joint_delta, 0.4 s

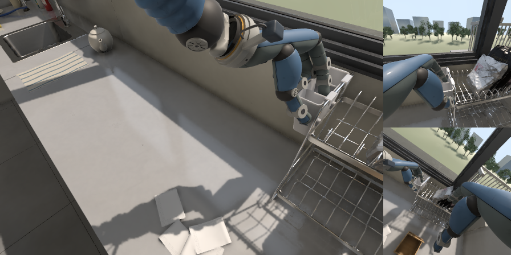R joints 141 16 33 106 89 35 -96, 727 -135 1346, 0 0 -100, 100 0 0, 154, tips 26 -17 196, 37 167 199, 7 168 200, -22 168 194. L joints 112 -1 4 72 -56 22 78, 937 95 1179, 18 -53 -83, -98 -8 -15, 42, tips 26 -28 198, 26 -122 200, 11 -70 116, -18 -65 103. Torso joints 549. Camera 503 -9 1523, 42 52 -74, 73 -68 -7

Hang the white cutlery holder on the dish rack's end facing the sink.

L514503505509490494507500t500500500i500500500m500500504r500500503
